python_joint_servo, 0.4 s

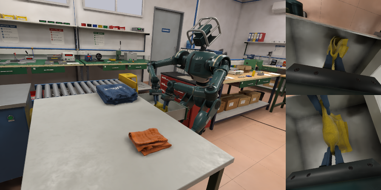R joints 68 44 -97 108 -107 48 -24, 413 -81 755, 10 44 -89, 99 -4 10, 11. L joints 58 26 -81 104 -125 84 165, 417 44 760, 13 -9 -99, 99 1 13, 8. Torso joints 346. Base. Camera 1205 970 1274, -49 -81 -33, -86 50 6
right.servo_j([1.183, 0.775, -1.693, 1.886, -1.874, 0.830, -0.416])
right.gripper.move(0.011)
left.servo_j([1.009, 0.456, -1.412, 1.807, -2.182, 1.465, 2.886])
left.gripper.move(0.008)
torso.move(0.346)
base.move(0.000, 0.000, 0.000)

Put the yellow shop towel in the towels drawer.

right.servo_j([1.078, 0.819, -1.714, 2.011, -2.215, 0.786, -0.178])
right.gripper.move(0.006)
left.servo_j([0.924, 0.490, -1.471, 1.933, -2.385, 1.442, 3.006])
left.gripper.move(0.004)
